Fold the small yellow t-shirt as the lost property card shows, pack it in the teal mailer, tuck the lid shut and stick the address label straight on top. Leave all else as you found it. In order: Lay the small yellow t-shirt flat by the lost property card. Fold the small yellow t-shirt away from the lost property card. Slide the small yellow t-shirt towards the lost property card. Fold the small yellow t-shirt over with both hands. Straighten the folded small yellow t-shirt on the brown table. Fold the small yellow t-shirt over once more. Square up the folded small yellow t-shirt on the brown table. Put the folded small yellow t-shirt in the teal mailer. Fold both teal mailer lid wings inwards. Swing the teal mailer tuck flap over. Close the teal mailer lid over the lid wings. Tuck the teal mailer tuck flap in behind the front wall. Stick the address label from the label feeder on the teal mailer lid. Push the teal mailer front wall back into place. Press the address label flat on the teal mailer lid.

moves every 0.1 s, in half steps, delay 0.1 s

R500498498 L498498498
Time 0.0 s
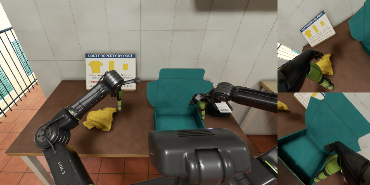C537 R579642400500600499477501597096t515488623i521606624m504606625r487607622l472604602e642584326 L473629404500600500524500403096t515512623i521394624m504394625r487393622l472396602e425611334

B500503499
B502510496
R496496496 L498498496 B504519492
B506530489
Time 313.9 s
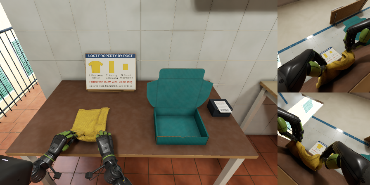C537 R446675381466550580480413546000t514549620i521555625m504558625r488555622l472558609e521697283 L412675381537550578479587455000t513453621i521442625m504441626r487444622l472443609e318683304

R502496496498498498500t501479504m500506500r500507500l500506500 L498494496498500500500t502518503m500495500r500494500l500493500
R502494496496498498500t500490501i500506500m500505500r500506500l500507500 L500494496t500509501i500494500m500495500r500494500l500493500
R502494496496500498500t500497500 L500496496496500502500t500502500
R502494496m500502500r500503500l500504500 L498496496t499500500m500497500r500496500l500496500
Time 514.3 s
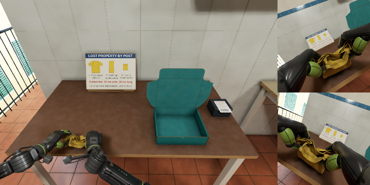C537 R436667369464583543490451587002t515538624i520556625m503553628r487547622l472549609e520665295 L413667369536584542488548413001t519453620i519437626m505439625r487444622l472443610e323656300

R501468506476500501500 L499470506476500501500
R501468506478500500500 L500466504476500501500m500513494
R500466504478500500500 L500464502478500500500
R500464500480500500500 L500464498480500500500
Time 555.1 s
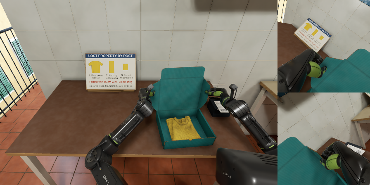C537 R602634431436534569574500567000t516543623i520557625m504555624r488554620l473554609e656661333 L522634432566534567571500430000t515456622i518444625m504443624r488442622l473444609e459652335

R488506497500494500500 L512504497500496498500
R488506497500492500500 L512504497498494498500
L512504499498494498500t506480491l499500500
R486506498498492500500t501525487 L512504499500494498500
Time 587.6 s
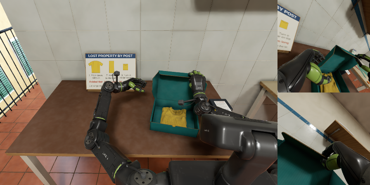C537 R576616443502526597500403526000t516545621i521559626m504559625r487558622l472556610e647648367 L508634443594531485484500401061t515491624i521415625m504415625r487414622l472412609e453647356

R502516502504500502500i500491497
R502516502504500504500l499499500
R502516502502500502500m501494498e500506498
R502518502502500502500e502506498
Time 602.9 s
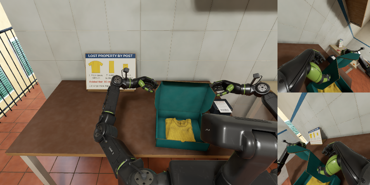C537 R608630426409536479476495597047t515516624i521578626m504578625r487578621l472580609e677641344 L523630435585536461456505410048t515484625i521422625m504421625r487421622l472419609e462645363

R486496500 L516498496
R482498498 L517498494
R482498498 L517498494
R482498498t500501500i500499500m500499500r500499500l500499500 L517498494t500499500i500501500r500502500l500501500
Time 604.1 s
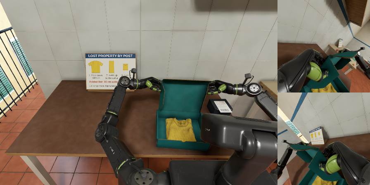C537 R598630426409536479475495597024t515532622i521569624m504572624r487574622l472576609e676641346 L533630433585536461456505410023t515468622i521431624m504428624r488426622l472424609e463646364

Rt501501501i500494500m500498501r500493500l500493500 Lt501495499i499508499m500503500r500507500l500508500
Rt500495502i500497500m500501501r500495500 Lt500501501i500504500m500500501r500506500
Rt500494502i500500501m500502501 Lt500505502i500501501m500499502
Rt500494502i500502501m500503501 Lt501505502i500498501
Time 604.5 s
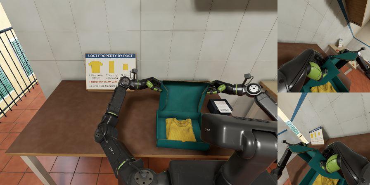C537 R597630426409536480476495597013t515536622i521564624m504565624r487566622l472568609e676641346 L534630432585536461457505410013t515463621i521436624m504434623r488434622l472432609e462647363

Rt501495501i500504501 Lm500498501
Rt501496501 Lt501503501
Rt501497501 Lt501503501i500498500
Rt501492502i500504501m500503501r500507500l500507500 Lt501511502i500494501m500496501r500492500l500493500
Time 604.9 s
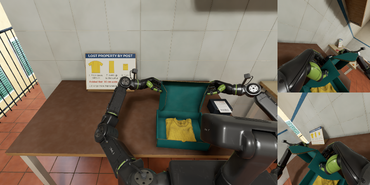C537 R597630425409536479476495597024t514529623i521567625m504568625r487565622l472567609e676641346 L534630432585536461456505410020t514469623i521435624m504432625r488436622l472434609e462647363

Rt501492502 Lt501511502
Rt502493501r500506500 Lt501510501
Ri500501500 Lt502506501m500499500
Lt502503500
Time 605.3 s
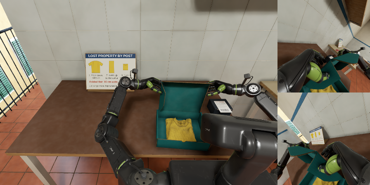C537 R597630425409536479476495597036t514520625i521571626m504571625r487571622l472574609e676641346 L534630432585536461456505410036t514480625i521429625m504429626r488429622l472427609e463647363

Rt502501500 Lt502500500
Rt502502500 Lt502498500
Rt503503500 Lt502497500
R498500496t503504500 L502498496502500500500t502496500
R497502494502500500500t503504499 L501500492504500500500t502495500
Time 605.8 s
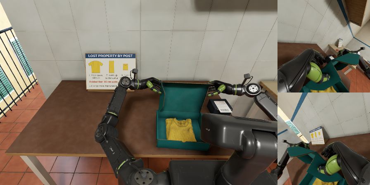C537 R597630425409536479475495597037t514519625i521571626m504571626r487572622l472574609e676641346 L534630432585536461456505410039t514483625i521429625m504429626r488428622l472427609e463647363

R497502492504500500500t503504499 L503500490504500500500t502495500
Rt502504499 Lt502495500
L502498496502500500500
Rt501503500
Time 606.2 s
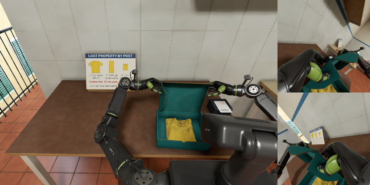C537 R597631425409536479475493597034t516522624i521571626m504571626r487572622l472574609e676641346 L534631431585536461456507410035t515478625i521429625m504429626r488428622l472427609e462647363

Rt500502500 Lt501497500
R500498498 L500498498
hold
Lt501499500
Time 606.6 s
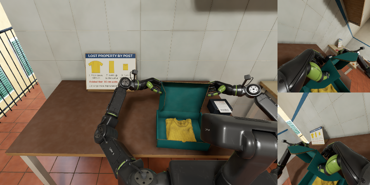C537 R597631425409536479475493597033t516523624i521571626m504571626r487572622l472574609e676641346 L534631431585537461456507411033t516476625i521429625m504429626r488428622l472427609e462647363

Rt500501501
hold
R498498496t499501501 L502498496t500500499
R495500492504500500500 L501500492504500500500
R492502487508500499500 L502502486508500499500
R492506483510500499500 L502504482510498499500
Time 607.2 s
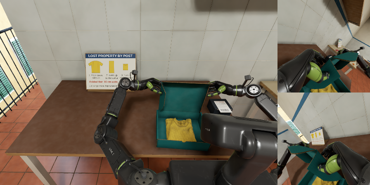C537 R597631424409537480475491596033t515523625i521571626m504571626r487572622l472574609e676642345 L534631430585537462456509411033t515477624i521429625m504429626r488428622l472427609e462648363

R494506481512500499500 L502506480512498499500
R494508479514500496500t500500499 L500506478514500498500t500500501
R496506478516502498500 L500506478514500498500
R495506476516502498500 L499508476514500498500t500500501
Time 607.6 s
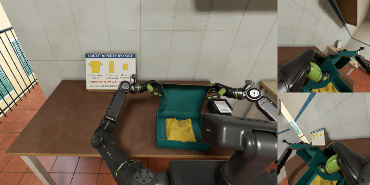C537 R596632420410540483475483595033t515523625i521571626m504571626r487572622l472574609e678643342 L534632427585540466456517412034t515477624i521429625m504428626r488428622l472427609e459651359

R495508476514500498500 L499508476516498498500
R495508476514500498500 L497508476516500498500
R495508476516500498500 L497508476516500498500
R498508478516500498500i500499499 L497508476516500498500t499499500
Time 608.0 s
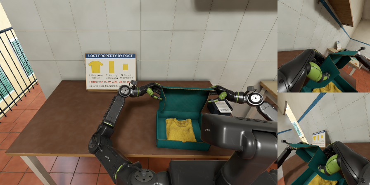C537 R595634416410542489475473593034t515522624i521572626m504571626r487572622l472574609e681645338 L534634422586542470457527414035t516478625i521428626m504428626r488428622l472427609e456655355

R498508478514500498500 L497508476514500498500i501501500
R495508476514500498500i500498499 L500508478514500496500
R495510476516500498500 L500508478516500496500
R496510478516500498500 L498510478516500498500i500502500
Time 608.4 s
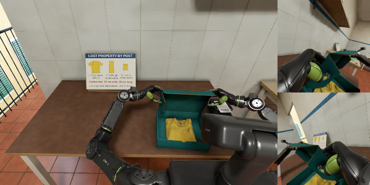C537 R595636412411544493475463589034t515522624i521573625m504571626r487572622l472574609e683647333 L534636418586544475457537418035t515478625i522428626m504428626r488428622l472427609e453659351

R496510478516500498500i500497500 L498510478516500498500t499499499i500502499
R496510478516500498500t500500501 L500510478514500498500
R496512480514500498500 L498512478514500498500t499498499i499503499
R496512480514500498500 L498512480516500498500e490514479
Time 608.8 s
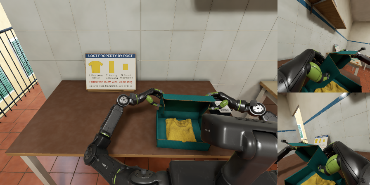C537 R595638408411546499475453584035t515522624i521572625m504571626r487572622l472574609e684649329 L533638414587546480458547422036t515479624i522428625m504428626r488428622l472427609e451663347

R496512480514500498500i500497500e506506481 L498512480516500498500
R496512482514500498500 L498510482514500498500
R496510484512500499500t500502500 L498508484510500499500
R497508488510500499500 L499506488508500499500t500497500
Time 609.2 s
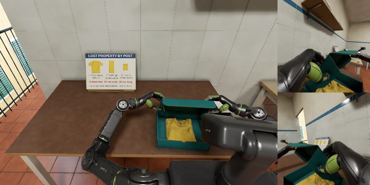C537 R594641404412547504474445579035t515521625i521571626m504571626r487572622l472574609e686651325 L533641410587547485458555428035t515479624i521428625m504428626r488428622l472427609e449666342

R497506490506498499500t500502499i499497500 L499504492506500499500
L500502496i500503500
Rt500502499
Lt500496500
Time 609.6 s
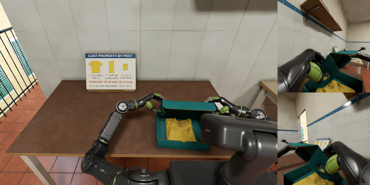C537 R594642403412547505473442577035t515521624i521572626m504571626r487572622l472574609e686652323 L533642409587547487458557430035t515479624i521429625m504428626r488428622l472427609e449668340

Ri500497499
Rt500503500
Li500502500
R498500498502500500500i500497499 L502500498502500498500
R497504494504500500500 L501504494506500497500
R497506488508500499500t499503499 L501506490508500499500t500496500
R498510486510502499500 L500510486510500499500
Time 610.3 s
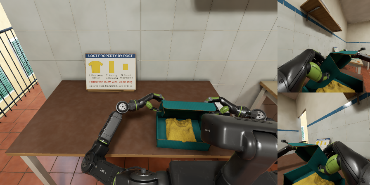C537 R594642402412547505473441576034t515522624i521572625m504571626r487572622l472574609e685653323 L533642409588547488459559431035t515478625i521429626m504428626r488428622l472427609e449669340

R498512484512502499500 L498512484512500499500t499496499
R496514482514500498500 L500516482516500498500
R496516482516500498500i500496500 L500516482516500498500
R496516482516500498500t500503500 L498516482516500496500
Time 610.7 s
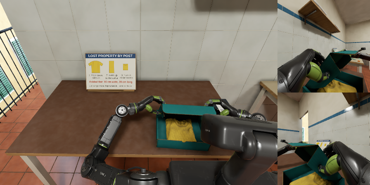C537 R594645399412547510473435571034t515522624i521572625m504571626r487572622l472574609e686656320 L532645406588547492459565436034t515478625i521428626m504428626r488428622l472427609e449672336

R496516482516500498500i500495500 L500518482516500496500
R496518482516500498500i500495499 L500518484516500498500
R496518484516500498500e492526483 L500518484516500498500i500503499
R496518484516498498500e492526483 L500518484516500498500
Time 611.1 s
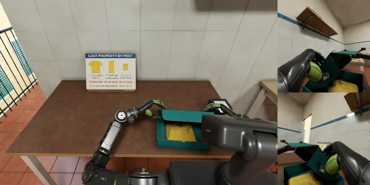C537 R593649396413547515472427563034t514522624i521572626m504571626r487572622l472574609e684662315 L532649402589546497460573444034t515477624i521429626m504428626r488428622l472427609e451677331

R496518484516498496500 L498518484516500498500t501497500
R498520486515498494500 L498518486516502500500
R498520486515498492500 L498518486517504504500
R498518486515496492500t501504500 L498518486517504506500
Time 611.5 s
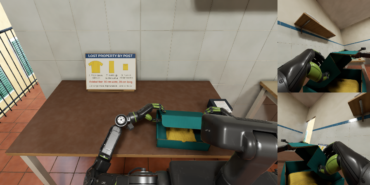C537 R593652393414547519470422555034t514522624i521571625m504571626r487572622l472574609e683667312 L532652400589546502461578452034t514478624i521429625m504428626r488428622l472427609e453682327

R499516488515494488500 L499516488517506508500
R499512492510492485500 L499512490513508513500
R499508494508492481500 L497508494512508517500t501496499
R501506494506490479500 L498506496510508519500i500502500
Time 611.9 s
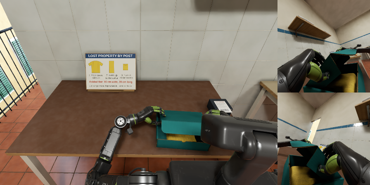C537 R593656391417552521461419544034t515522625i521571625m504571626r487572622l472574609e682669310 L531657397586551504453581464034t515478625i521429625m504428626r488428622l472427609e453683327

R501504494504490479500 L498504496510510519500t501496499
R500502496506492479500 L498502496510510519500
R500500498506492479500 L500502496510508519500e488474517
R500500496504492479500 L500500496508508519500
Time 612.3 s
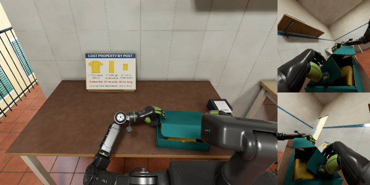C537 R594658390425563519446425538034t515522625i521571625m504571626r487572622l472574609e684663314 L531658397578563503440576474033t515477624i521429625m504428626r488428622l472427609e451679331

R500500498502492480500 L500500498506508519500t501498500
R500498498502492482500 L500498498506508517500
R500498498502494484500 L500498498506506513500
R500498498503496488500t501503499 L500498498503504512500t501500500
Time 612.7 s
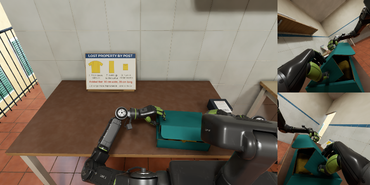C537 R594659390434573516434433533033t515523625i521571625m504571626r487572622l472574609e685659318 L530659396569573502429568482032t515476624i521429625m504428626r488428622l472427609e450674335

R500498498501496492500 L498498498503502508500t500502501
Ri500497500 L498498498502502504500
R500498498500500498500t500499500 Lt499502500
Rt499498501i500498500 Li500501500
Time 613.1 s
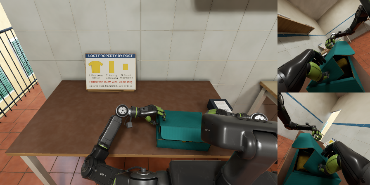C537 R595659390438577515429437530030t516525624i521570625m504571626r487572622l472574609e685657320 L530659396564577502424564485033t516477625i521430625m504428626r488428622l472427609e449672337

Rt499497501
Ri500499500 Li500500499
Rt500499500
hold
Ri500500499 Li500499501
R498500498
R494500501500498500500 L496498500500498500500 B499500499
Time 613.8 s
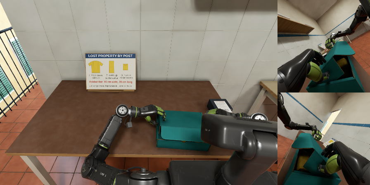C537 R595659390439577515428437531033t515522625i521570625m504571626r487572622l472574609e685657320 L530659396564577502424564485034t515478624i521429625m504428626r488428622l472427609e449672337

R492498505 L492498501 B498499496
R489498507500498500500i500500501 L488498501500498500500 B497499494
R485498510502498500500 L486498502500496500500 B496499492
R481498514500496500500 L480498504500496500500 B495499490
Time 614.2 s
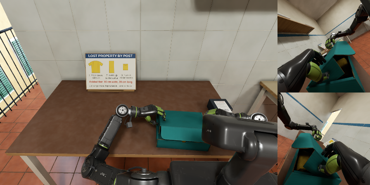C537 R594659390438577514428437531034t515522625i521571625m504571626r487572622l472574609e684658320 L530659396564577502424564485034t515478624i521429626m504428626r488428622l472427609e450672337

R478498517500494500500 L476498505500496500500 B494498488
R474498519500494500500i500501500 L474498505500494500500 B493498486
R472498521500494500500 L470498505500494500500 B492497484
R469498526502494500500 L467498508500492500500 B491497483
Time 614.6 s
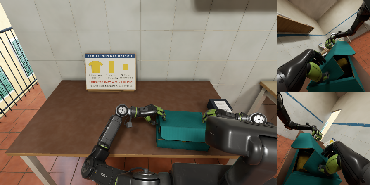C537 R594659390438577514428437530034t515522625i521571626m504571626r487572622l472574609e682661320 L530659396564577502424564485034t515478624i521429626m504428626r488428622l472427609e450671336

R467496528502492500500 L465498510500492500500 B490497481
R465498528500492500500e471506550 L463498508500492500500 B490497480
R461498531500492500500e469504550 L459498509500492500500 B489497478
R459498533500492500500e466504552 L459498511500492500500 B489497478
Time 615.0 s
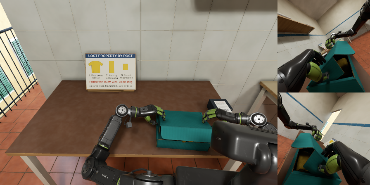C537 R594659390438577514428437530034t515522625i521572626m504571626r487572622l472574609e679664320 L529659396564577502424564484034t515478624i521429626m504428626r488428622l472427609e451670335

R457496533500492500500 L457498511502490502500 B488496477
R458498535500490500500 L457498511500490502500e478486480 B488496477
R460498535502490500500 L457498511500490500500 B488496476
R458498535502490500500 L455498511500490500500 B488497476
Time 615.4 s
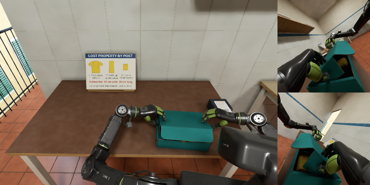C537 R594659390438578514428437530035t515522625i521572626m504571626r487572622l472574609e675664318 L529659396564577502424563484034t515478624i521429626m504428626r488428622l472427609e452668333

R458498535500492500500 L455500511500490500500 B487497476
R457498533500492500500 L457498511500490500500 B487496476
R459498531502492500500 L459498509500492500500 B488496477
R461498533502492502500 L461498510500492500500 B489497477
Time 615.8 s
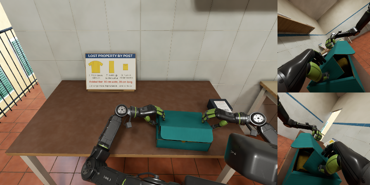C537 R594659390439578514428438530035t515522625i521572626m504571626r487572622l472574609e670664315 L529659396564577503424564484034t515478624i521428626m504428626r488428622l472427609e453666331

R463498532500492502500 L461498510500492500500 B489497478
R463498530500492500500 L463498510500492500500 B489497479
R467498526500492500500 L467496508500492502500 B490497481
R470496523500492500500 L468498506500492502500e484488486 B491497482
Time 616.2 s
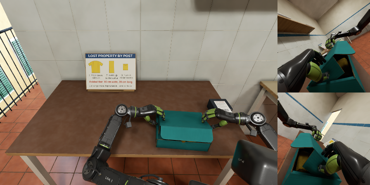C537 R593659390438577514428437530035t515522625i521572626m504571626r487572622l472574609e664663313 L529659397564577502424564485034t515478624i521428626m504428626r488428622l472427609e454665331

R472498521500494500500 L471498507500492500500e485488488 B492497484
R476498519502496500500 L475498507500494500500 B493498485
R480498516502496500500 L478498504502496500500 B494498487
R482498516500496500500 L482498504500496500500 B494498489
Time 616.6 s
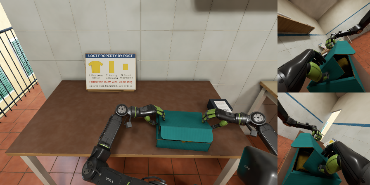C537 R594659390438577514428437530035t515522625i521572626m504571626r487572622l472574609e660660311 L529659397564577502424563485034t515478624i521428626m504428626r488428622l472427609e455663330

R485498512500496500500 L486498502500496500500 B495499491
R491498505 L490498499 B496499493
R492498503 L492498501 B498499496
R498498502
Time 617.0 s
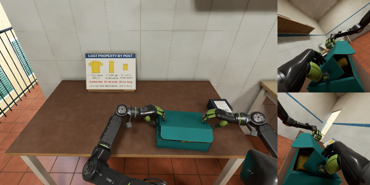C537 R594659390438577514428437530035t515522625i521572626m504571626r487572622l472574609e657659309 L529659396564577502424564485034t515478624i521428626m504428626r488428622l472427609e455662329

Ri500499500 Li500501499
hold
hold
hold
L490482501500498504500i500499500m500501500r500504500l500503500
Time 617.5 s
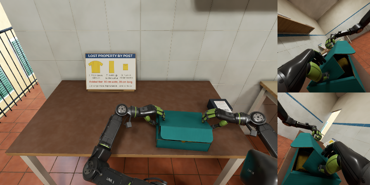C537 R594659390438577515428437530034t515522625i521571626m504571626r487572622l472574609e656659309 L529659397564577502424564485034t515478624i521429625m504428626r488428622l472427609e456662329

R502496498 L481466506499496508500t500493499i500502500m500503499r500505500l500505500
R502494498 L475456513500496514500t500492499i500503500r500503500l500502500
R504492498 L478456521498494516500t501491498r500503500l501502500
R508490497500504500500 L489470529496492519500t500499501i500503501m500504501l501502500
